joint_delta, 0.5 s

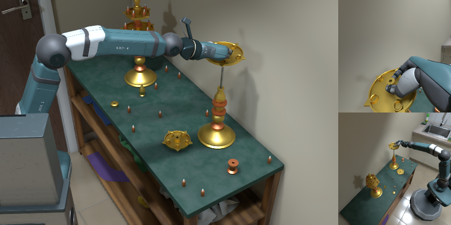R joints 70 16 89 9 70, 329 -643 408, 75 -41 -52, -48 -88 0, 9, tips 17 29 124, 15 62 125, 7 45 63. Torso joints 485. Base. Camera -988 -404 1253, 76 -3 -65, -4 -100 0

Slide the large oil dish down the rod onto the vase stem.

R500499495506500491t503521493i504480492m500500500 B500500500
